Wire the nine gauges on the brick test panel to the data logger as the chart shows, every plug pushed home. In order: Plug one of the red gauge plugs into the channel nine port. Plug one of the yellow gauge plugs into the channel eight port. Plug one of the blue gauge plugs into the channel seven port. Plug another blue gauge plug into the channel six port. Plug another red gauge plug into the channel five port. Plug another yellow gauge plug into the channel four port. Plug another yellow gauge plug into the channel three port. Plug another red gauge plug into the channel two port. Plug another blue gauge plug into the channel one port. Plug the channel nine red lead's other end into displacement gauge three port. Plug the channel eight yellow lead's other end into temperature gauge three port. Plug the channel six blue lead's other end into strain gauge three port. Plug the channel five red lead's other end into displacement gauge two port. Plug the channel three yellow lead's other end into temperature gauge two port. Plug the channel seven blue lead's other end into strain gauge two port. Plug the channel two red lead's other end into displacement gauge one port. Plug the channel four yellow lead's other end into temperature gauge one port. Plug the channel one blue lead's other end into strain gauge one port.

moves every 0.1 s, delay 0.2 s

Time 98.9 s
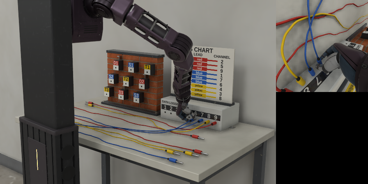C513 R561641694571567523434551555009t514524604i513554606m506537555r491535549l481535544e538551627

Rm500500502r500499504
R497500499m500500502r500500502l500500501
Rl500500501
Rt499504500i500494500r500500501l501499501
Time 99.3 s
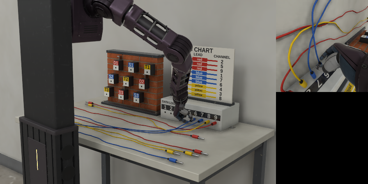C513 R558641690571566525433551554009t513524604i513555606m505536561r491534554l482534548e537552621

hold
Rt500504500i501494500
Rt500504500i501494500
Rt500504500i501494499
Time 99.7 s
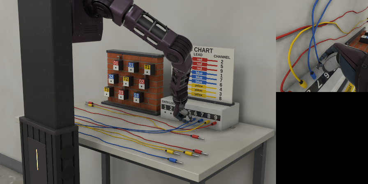C513 R558641690571566525433551554004t512527604i513551606m505536562r491534555l482533550e537552621

Rt500504500i500494499
Rt500502500i500498499
Rt500507498i501491497r500500499
Rt501514495i503484494m500500498r500500497l500500498
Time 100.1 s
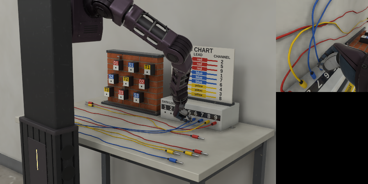C513 R558641690571566525433551554000t513530605i514546606m505536562r491534556l482533550e537552621

Rt502520492i504478490m500500497
Rl501500498
Rm500500497r500500498l501501498
Rr500500498
Rt501514495i502485494m500500497r500500498l500500498
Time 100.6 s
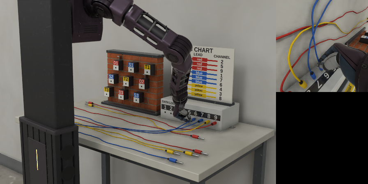C513 R557641690571566525433551554000t513531604i514543606m505536559r492534552l483533547e537553621

R501500502t501509497i502490496r500500498l500500498
R504499504t500508498i500491497m500500497r500500498
R506499506r500501498l500501499
R508499508t500510497i500489496m500501499
R509500510t500511496i502487495
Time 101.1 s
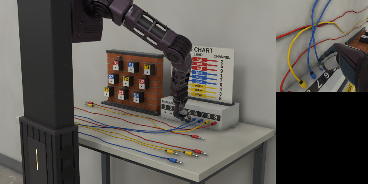C513 R558641690571566525433551554000t513531605i514545606m505536555r492534550l482533545e537552622

R511500511t500512496i503486495r500501500
R511501510t500513495i503485494
R513500512t499515495i502484493
R513501511t498516494i499482492
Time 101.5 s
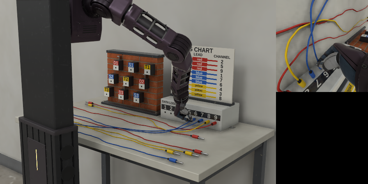C513 R559640692571566525433551554000t516531605i517545606m505537555r492535549l482534544e538552624

Rt498517494i501481492
Rt498518493i502480491r500501499
R512501510t499519492i503479490m500500499l500501499
Rt499516494i503483493
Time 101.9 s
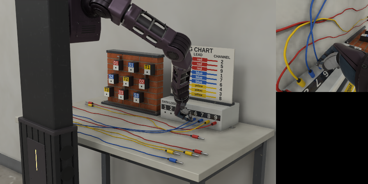C513 R560640693571566525433551554000t515531605i514544606m505537555r492535549l482534544e538551627

Rt498510497i501489496m501500500
R506501504t498509497i501490496m500500502r500499501l500500501
R501500501t498505498i501495498m500500503l501499502
R496500498t498498499i500504499m500500505r500498505l500499503
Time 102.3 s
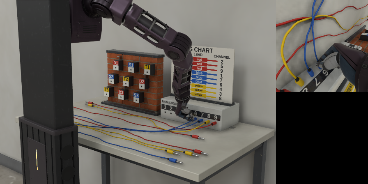C513 R560641694571566525433551554000t515531605i514544606m506537554r492536548l482535543e539551627

R496500498t498493500i499510500m500499506r500499504l500499503
Rt499492500i499511499m500500505
Rt500493500m500499503r500500502
Rt500497500i499504500m500500501l500500501
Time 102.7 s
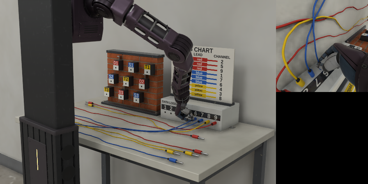C513 R560641693571566525433551554004t513527604i513550605m505537560r492534552l482534547e538552625

Rr500500502l500500501
Rl501499503
Rt500501500i500499500
R497498499l500500501
R494495499
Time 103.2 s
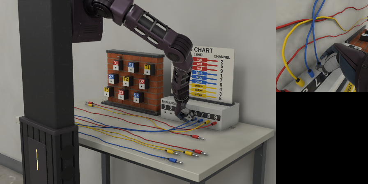C513 R560641693571566525433551554012t513522604i512557605m505536562r492534555l482533549e538552625

R491492498
R489490497
R486488494
R484486490
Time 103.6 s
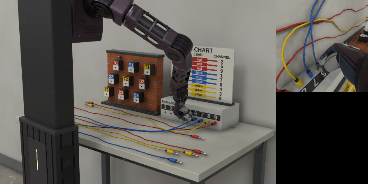C513 R558639693571566525433551554011t513523604i513556605m505536562r492534555l482533550e538552623

R483485486502506500500
R485486483506516501500
R489487480510525501500
R494489478511528500500e481512468
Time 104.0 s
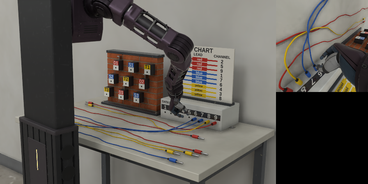C513 R552634688572566523436550558011t513523604i513556605m505536562r492534555l482533550e538551616

R498490477511529500500e482510472
R501492477511529500500e482509476
R503495476512529500500e481509478
R505497475511529500500
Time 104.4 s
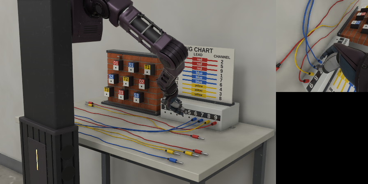C513 R550629679576565505461539584011t513523604i513556605m505536562r492534555l482533550e531555604

R507499476511529500500
R508501477511529500500
R509504478511528500500
R510506478511528500500
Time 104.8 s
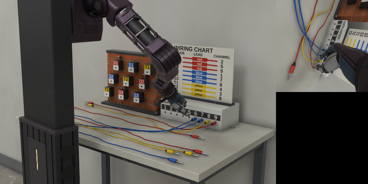C513 R553628669573567486496525597011t513523604i513556605m505536562r492534555l482533550e525558596

R511510479511529501500
R510514482511529501500
R508516487511529500500
R505515493511528500500
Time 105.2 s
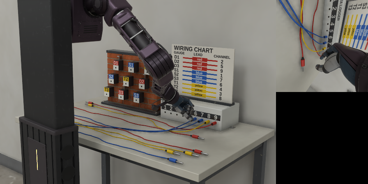C513 R557631660563571470533511594011t513523604i513556605m505536562r492534555l482533550e519562593

R502511497508522500500e489515513
R501506500504512500500
R500502501501504500500
hold
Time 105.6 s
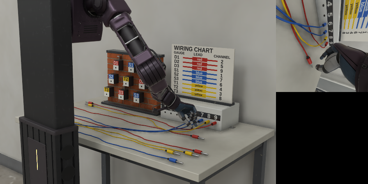C513 R559637657551576460562500578011t513523604i513556605m505536562r492534555l482533550e512569597

hold
R502508499
R504516498
R504521498
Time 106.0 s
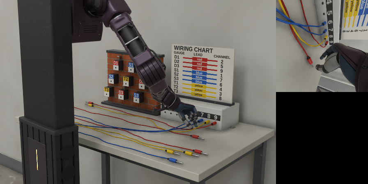C513 R559637657550577459563500577011t513523604i513556605m505536562r492534555l482533550e512570598

R503520498
R501517499
R500512500
R499507501
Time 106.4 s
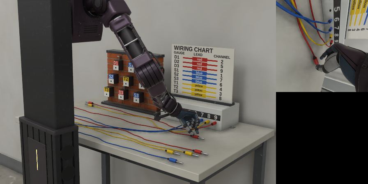C513 R561645655550577459563500577011t513523604i513556605m505536562r492534555l482533550e511572601

hold
hold
Rt500504500i500495500
hold
Rt500504500i501495500
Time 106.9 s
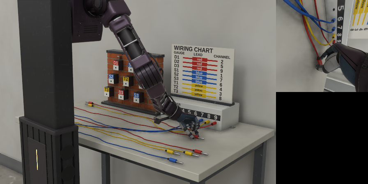C513 R561648655550577459563500578011t513523604i513556605m505536562r492534555l482533550e509573602

Rt500504500i501494500
Rt500504500
Rt500502499i500497499
Rt501507498i501492497m500500499r500500499l501500499
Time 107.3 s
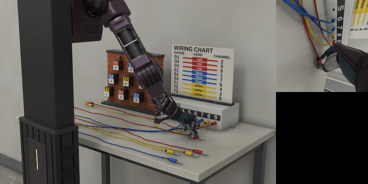C513 R561648656550577459563500578004t513527605i513551606m505536562r492534555l482533550e510573602

Rt501512496i502488495m500500497r500500497l501500498
Rt501514495i502488495
Rt501515495i502487495m500500497l500500498
Rm500500497r500500498l500500498
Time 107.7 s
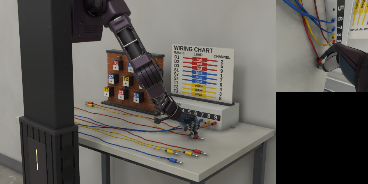C513 R561648655550577459563500578003t513527604i513549605m505537561r492534554l482533549e510573602

Rr500500498
Rm500500497r500500498l500500498
hold
Rm500500498r500500498l500501498
Rm500500498r500500498
R500500501
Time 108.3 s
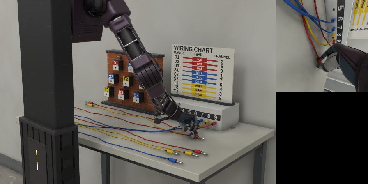C513 R561648655550577459563500578002t512528604i513549605m506537555r492534550l482534545e510573602

R501500501
Rm500501499r499501499l500501499
R500499501
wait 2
R497495499t502514495m500500499r500501499
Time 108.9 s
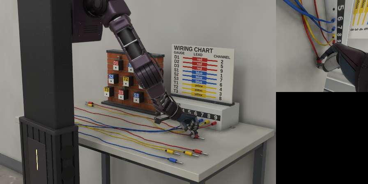C513 R561648656550577459563500578003t512528604i513549605m506538553r492535548l482535543e510573602

R495488498499498500500
R490479497496489500500
R485473498493479500500
R478472504491473499500
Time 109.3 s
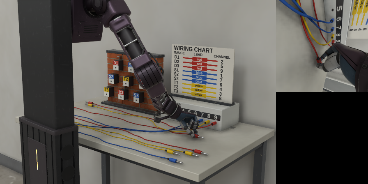C513 R560646655550576460563500578003t513528604i513549605m506538553r491535547l482535543e510572601

R475475512490472499500
R473482522490471500500
R476488529490471500500e516491504
R480496535490471500500e516496512
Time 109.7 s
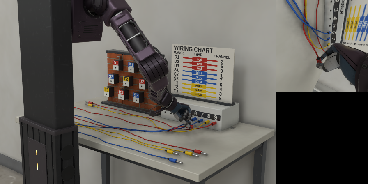C513 R553636656562572469536509593003t513528604i513549605m506538552r491535547l482535543e515565592

R485501537490472499500e515499518
R490505538490472500500
R495508538490471500500
R500511538490471500500
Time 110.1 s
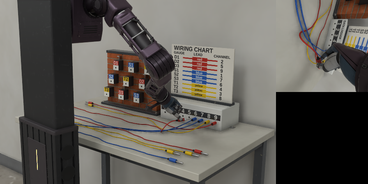C513 R546633669572568486499522598003t513528604i513549605m506538552r491535547l482535543e520563595

R505513537490471500500
R510513533490471500500
R513511528490471500500
R513508521490471500500
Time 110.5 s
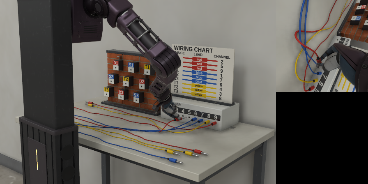C513 R545637684574567505463535586003t513528604i513549605m506538552r491535547l482535543e526562607

R511505514491473500500
R507502507494482500500
hold
hold
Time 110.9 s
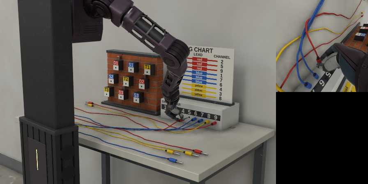C513 R549641693570568524435545562003t513528604i513549605m506538552r491535547l482535543e536555621

hold
hold
hold
hold
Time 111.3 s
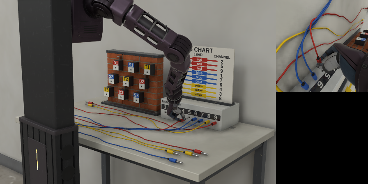C513 R550641694568568527431546556003t513528604i513549605m506538552r491535547l482535543e538552624

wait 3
R501500502
R502499504
R503499506501501499500
R503499506
R503500506
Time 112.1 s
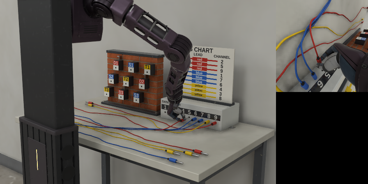C513 R551641695568568527431546556002t513528604i513549605m506538552r491535547l482535543e538552624

R503499506
R503499505
R503499505
R502499503
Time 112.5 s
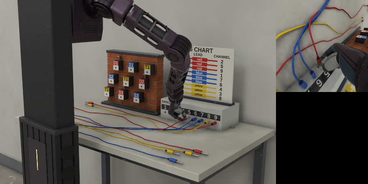C513 R552641697568568527432546557002t513528604i513549605m506538552r491535547l482535543e537553626

hold
hold
hold
R501500502t502516494i503483493r500501500
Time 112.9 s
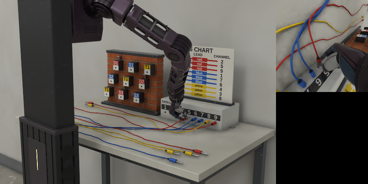C513 R553641698568568527432546557002t513529604i513550605m506538552r491535547l482535543e538552628

R504500505t503524490i505476488m500500501
R505500506t503525489i505475487
R505499506
R505499507
R506499507
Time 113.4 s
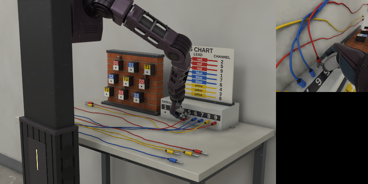C513 R554641699568568527432546557002t513529604i513549605m506538553r492536547l482535543e538552629

R505500505
hold
hold
hold
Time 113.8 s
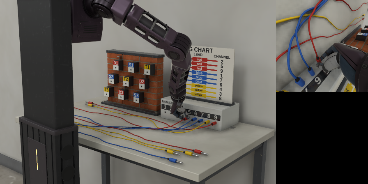C513 R555641700568568527432546557002t514529604i514549605m506538553r492536547l482535543e538551631

R500500501t501513495i502487495
R498500499t499500500i500499500
R497500498t500498500i500502500
Rt500496500i500504500
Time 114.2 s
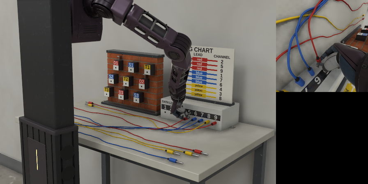C513 R555641700568568527432546557002t514528604i514549605m506538553r492536547l482535543e538551631

hold
hold
R495500496m500499503r500498502l500498502
R491500491i499501500m500499506r500498503l500499502
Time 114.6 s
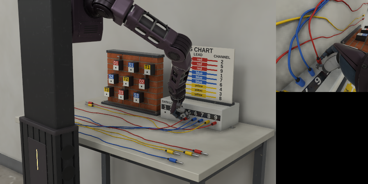C513 R555641700568568527432546557008t514525604i514553605m506538553r492536547l482535543e538552630

R489500488500499500500t499500500m500499506r500498506l500498504
R489500489l500500503
R493500493m499499503l500500502
Rm499500502r500500502l500500501
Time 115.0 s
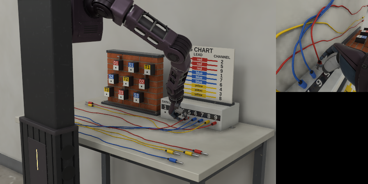C513 R552641697568568527431546556009t513524604i513554605m506536559r492534552l482533546e538553627

Rm500500502r500500502l500500501
Rt500504500i500495500r500500502l501499503
hold
Ri501495500
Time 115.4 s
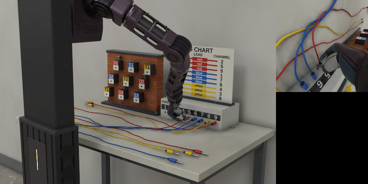C513 R551641695568568528431546556008t513524604i513554605m505536561r492534555l481533548e537553624

Rt500503500i501495500
Rt500503500i501495500
Rt500503500i501495500
Rt500504500i501495499
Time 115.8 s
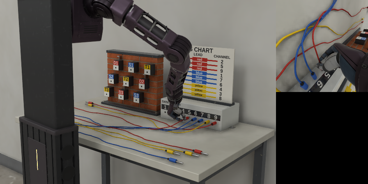C513 R551641695568568528431546556001t513529604i514548606m506536562r492534555l482533550e537553624

Rt499500500i500498499
Rt500508498i501491497r500500499l500500499
Rt501515494i502484493m500500498r500500497l500500498
Rt502520492i503479491m500500497l501500498
Rt502519492l501500498
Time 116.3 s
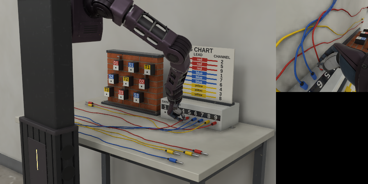C513 R551641695568568528431546556000t513530604i514546606m506536562r492534555l482533550e537553624

Rt501512496i499488495m500500497r500500498l501500498
Rt501511496i500490496m500500497r500500498
Rt501507498i499494498r500500498l500500498
R502500503t500509497i498493497m500500497r500500498l500500498
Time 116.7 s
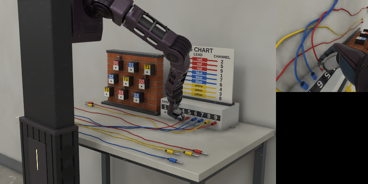C513 R551641695568568528431546556000t513531604i517541605m506536559r492534552l483533547e537553624

R505499506t501511497i500491496r500500498
R507499509t502513496i501489496r500501498l500501498
R509499511t502514496i501488495m500501499l500501499
R511499512t502515495i501487494
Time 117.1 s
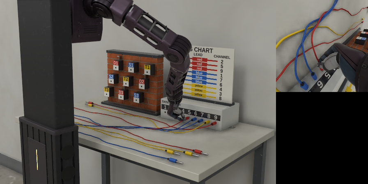C513 R551641695568568527431546556000t512531604i515542605m506536555r492533550l482533545e537553625

R513499513t502516494i501486493r500501499l500501500
R511500513t502517494i501485493
R511499512500500499500t502518493i501484492
R510499511t502519492i502483491r499501499l500501499
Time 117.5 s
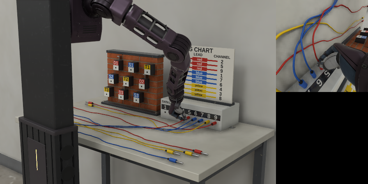C513 R553641697568568527431546556000t513532605i517542605m506537554r492534549l482534544e538552628

Rt503520492i503482491m500500499
hold
hold
R503500504t503518493i503485493
